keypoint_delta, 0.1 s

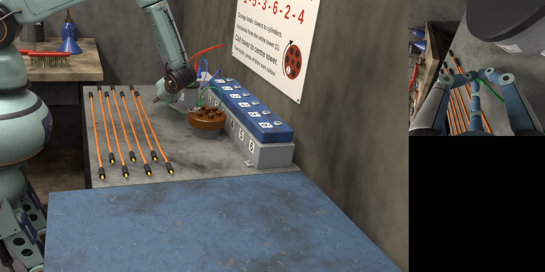R -115 510 1401, -30 57 76, 21 82 -53, 6, tips 0 -9 144, 11 3 145, -13 3 145. Base. Camera 552, 4 42 91, 100 -8 0

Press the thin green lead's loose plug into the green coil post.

R501493501499506495497496501t500501499i492499496m510499496 B500500500
